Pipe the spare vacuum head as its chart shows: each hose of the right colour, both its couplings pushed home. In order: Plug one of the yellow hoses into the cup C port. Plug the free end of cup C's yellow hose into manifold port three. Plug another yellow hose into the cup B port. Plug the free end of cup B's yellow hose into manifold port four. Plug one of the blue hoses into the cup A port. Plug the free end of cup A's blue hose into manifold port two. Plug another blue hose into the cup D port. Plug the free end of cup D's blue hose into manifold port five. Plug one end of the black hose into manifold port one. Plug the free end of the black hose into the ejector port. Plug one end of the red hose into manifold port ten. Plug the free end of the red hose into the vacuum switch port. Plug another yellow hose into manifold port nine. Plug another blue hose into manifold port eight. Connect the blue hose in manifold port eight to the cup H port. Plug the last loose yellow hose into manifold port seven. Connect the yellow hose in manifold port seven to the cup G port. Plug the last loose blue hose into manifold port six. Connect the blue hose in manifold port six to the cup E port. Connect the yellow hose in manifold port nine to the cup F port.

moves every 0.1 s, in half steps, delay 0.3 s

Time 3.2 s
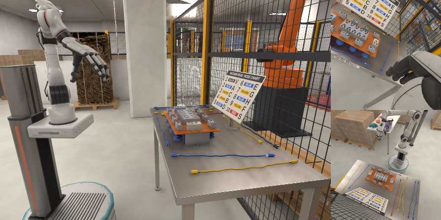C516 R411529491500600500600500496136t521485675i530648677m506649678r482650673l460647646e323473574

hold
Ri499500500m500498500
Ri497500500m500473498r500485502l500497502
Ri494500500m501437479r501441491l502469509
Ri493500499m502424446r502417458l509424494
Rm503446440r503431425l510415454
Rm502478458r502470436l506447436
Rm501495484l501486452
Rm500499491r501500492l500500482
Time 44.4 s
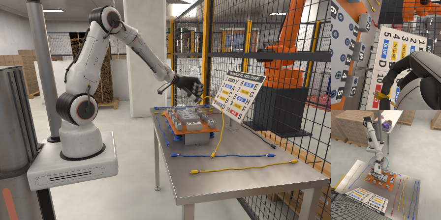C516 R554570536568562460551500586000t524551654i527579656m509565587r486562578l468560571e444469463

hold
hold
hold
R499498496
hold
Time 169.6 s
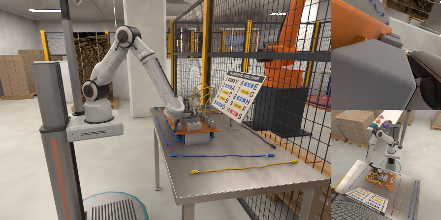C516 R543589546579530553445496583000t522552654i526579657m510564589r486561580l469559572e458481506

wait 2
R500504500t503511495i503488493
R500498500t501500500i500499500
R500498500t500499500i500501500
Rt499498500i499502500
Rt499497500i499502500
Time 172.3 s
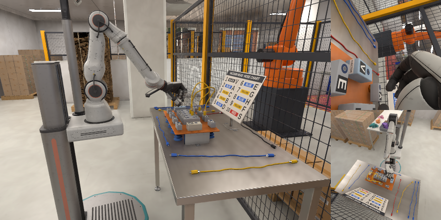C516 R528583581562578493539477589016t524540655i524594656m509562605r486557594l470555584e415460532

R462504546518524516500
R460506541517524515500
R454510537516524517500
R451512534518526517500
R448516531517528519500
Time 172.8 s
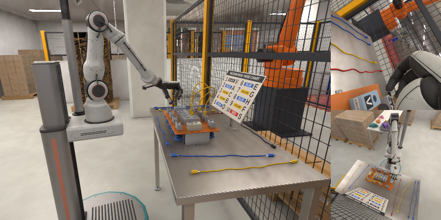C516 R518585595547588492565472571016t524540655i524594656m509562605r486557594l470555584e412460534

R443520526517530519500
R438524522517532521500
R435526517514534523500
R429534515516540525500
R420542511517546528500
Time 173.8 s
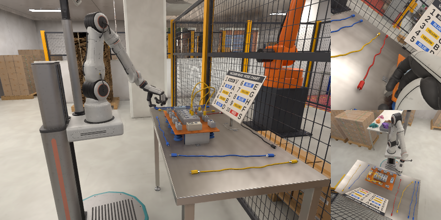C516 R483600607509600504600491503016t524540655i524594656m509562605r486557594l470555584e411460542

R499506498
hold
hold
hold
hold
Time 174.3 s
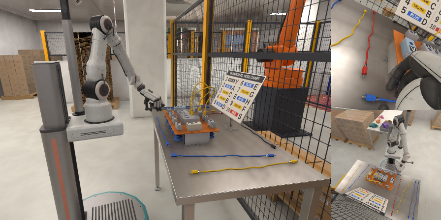C516 R478607607501600507598500483016t524540655i524594656m509562605r486557594l470555584e414462547

R501498496
R504500495
hold
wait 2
R505514504
R510532507
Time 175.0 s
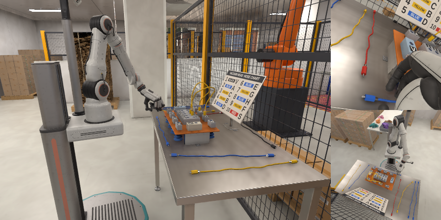C516 R479607607501600507599500483016t524540655i524594656m509562605r486557594l470555584e414462547

R514546510
R512546510
R509542507
R505536504
R504528501
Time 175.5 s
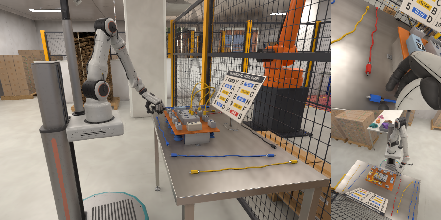C516 R481616609501600507599500483016t524540655i524594656m509562605r486557594l470555584e420465556

R502520501
hold
hold
R499500498
hold
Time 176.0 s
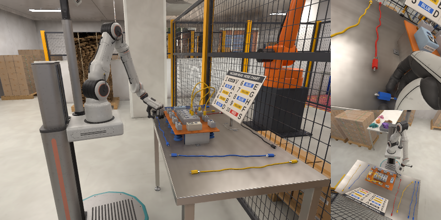C516 R482623610501600507599500483016t524540654i524593656m509562605r486557594l470555584e423468563

Rt500502500i500498500
Rt500504500i500495500
hold
Rt500503500i500496500
R501500498i500496500
Rt500502500i500496500
Rt500502500i500496500
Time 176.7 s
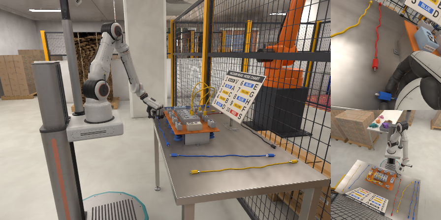C516 R482623610501600507599500483011t524544654i525590656m509562605r486557594l470555584e423468563

Rt500503500i500496500
Rt500503500i500496500
Rt500503500i500496500
Rt500499500i500500501
Rt501501499i501498499m500500498r500500499l500500499
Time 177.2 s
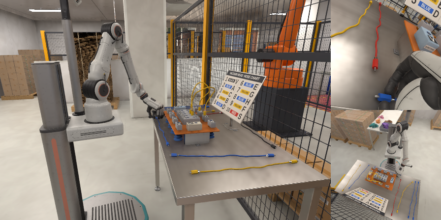C516 R482623610501600507599500483005t524547654i525584656m509562605r486557594l470555584e423469563

Rt501502499m500500496r500500496l500501497
Rt500504499i500496499m500499495l501500496
Ri500497499m500500495r500500496l501501496
Rm500500496r500500496l500501497
Rt501504499i501497499m500500496r500501496l500501497
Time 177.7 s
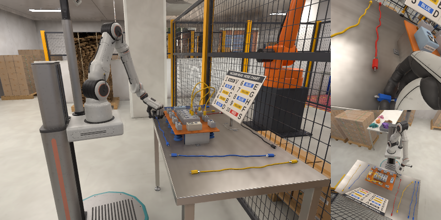C516 R482623610501600507599500483003t525548654i526583656m509562603r486557591l470556582e423469563

Rm500501498
R501494498i500497499m500501500r499501500l500500501
R501488498m500500502r499500502
R501484498t500503499i500496499m500500503l500499502
R499482498
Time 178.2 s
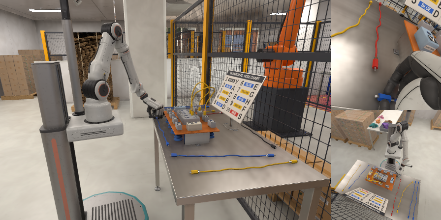C516 R482623610501600507599500483002t525549654i526582656m509562597r486558586l470557578e423468563

R499478498498498499500t500503499i501496498
R499472498494496500500t500504499i501495498l501500500
R499456496490490499500t500505498i501494497
R499440489484486500500t500506498m500500499
R499420473477482500500i501493497r500501499
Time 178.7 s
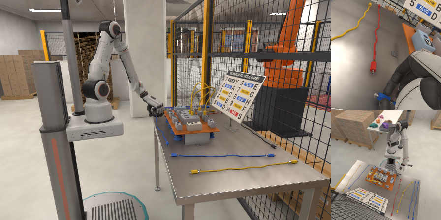C516 R482618610502600506599499484000t525551654i526581656m509562599r486558588l469556580e421466558

R500406456470480502500t500507497i501492496l501500499
R503402437468482503500i502491496m500500499
R506406425469484506500t501508497i502491495r500500499l500501499
R507408415469486508500
R506412410468488510500t501510496i502490494m500500499r500500499
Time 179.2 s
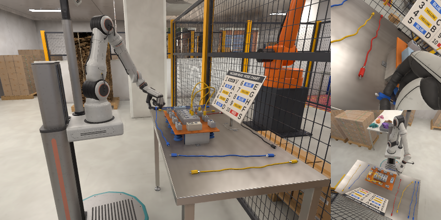C516 R482598602502599487600498499000t525551654i526580657m509562598r486558588l470556579e411460541

R507414408470488510500
R507416408470490510500t500511496i502488494m500500498r500501498l501500499
R506414406470490510500
R505414408471490508500t500512495i502487493l501500499
R505414408471490508500
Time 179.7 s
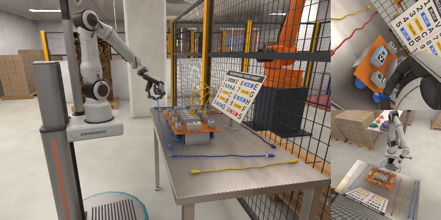C516 R483574578499592462599506512000t525552654i526580657m509562597r486558587l469557578e397459520

R506414406471490508500t501513494i502486492m500500499r500500499l500500499
R510414405473492509500i503485491
R513416408475494508500
R520416408476496504500t501514493i503484490m500500499r500501499l501501499
R526418408477498500500
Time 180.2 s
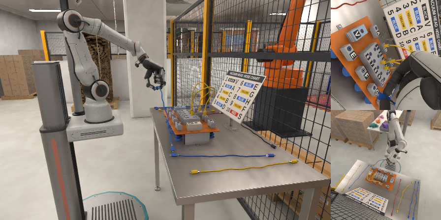C516 R485550553497581441597518520000t525552655i526580657m509562595r486559585l469557577e384463510

R540424409476500491500t501515492i502483489m500501498r499501498
R555432414477500479500
R572444420475500464500t501516492i501482489l500500499
R583458428473498455500t502517491i496483489m500500499
R585468441474494451500
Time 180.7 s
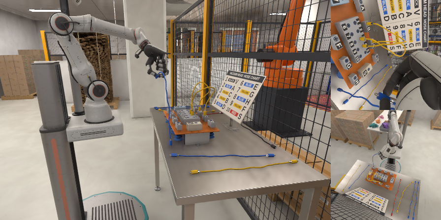C516 R493529528500568427596520519000t525552655i532579657m509563593r486560583l470558576e375465511

R583472448476490452500t505518491i501481488r500501499l501500499
R574476456479488455500
R566482464483484458500t506520490i503480487m500500499r500501498
R561484467484482462500
R556484470485480465500t505521488m500500498l500501499
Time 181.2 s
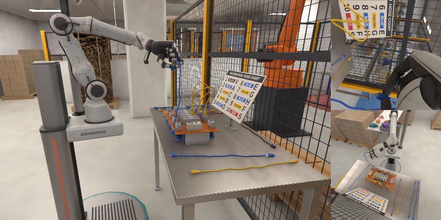C516 R514518512522550416598489519000t522552655i527580657m509563592r485560582l469558575e375465515

R552484471486478467500t504522488i504479487
R547486474487476471500
R542484474488476476500t504523487i504479486m500501499r500501499l500500499
R538486475489474478500
R532484476493472479500
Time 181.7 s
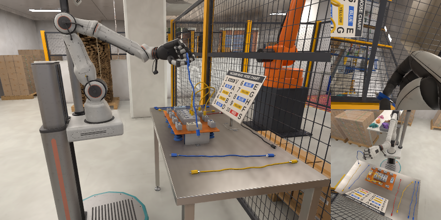C516 R533511502549525417584460537000t524552655i527579657m509563590r486560581l469559573e380462524

R525486478492470483500
R518484480491468487500
R512484480493466490500
R501480482494464492500
R492478483495462496500
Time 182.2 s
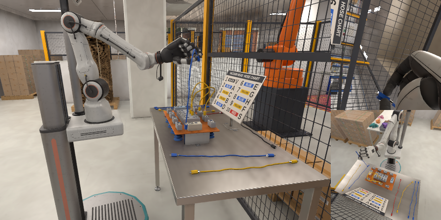C516 R543505497571508430564450559000t524552655i526579657m509564589r486561580l468559572e386461531

R483474485496460501500
R475468487494458507500
R463464490494456513500
R452460493492454521500
R442456498491456526500
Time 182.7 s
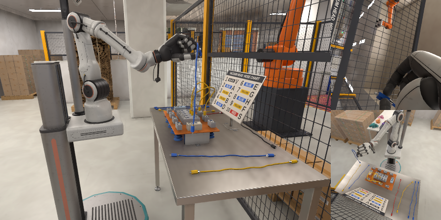C516 R542498494591502459537452579000t524552655i526579657m509564589r486561580l468559572e391460536

R434450504489458532500
R428448513487460538500
R419444521484462543500
R414440534479462546500
R415442551475462545500
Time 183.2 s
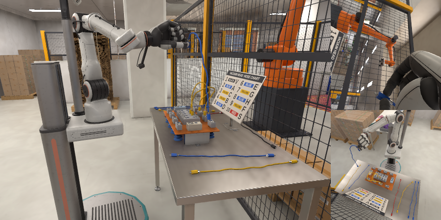C516 R527487497598521498510464593000t525552655i526579657m509564589r486561580l468559572e394460539

R425446568474462542500
R436450588471460536500
R454460604474458526500
R470468616479456517500
R481476621483456510500
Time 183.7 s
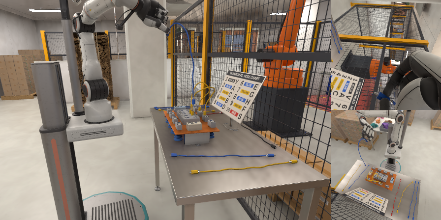C516 R504474511578559520486486598000t525552655i526579656m509564589r486561580l468559572e393460539

R488484625486454504500
R493490600493464502500
R498494551499480502500
hold
hold
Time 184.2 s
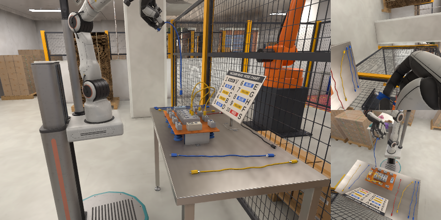C516 R496468543561573532451503587000t525552655i526579657m509564589r486561580l468559572e391460533

hold
hold
R499500502t505523487r500500499
R499500504
hold
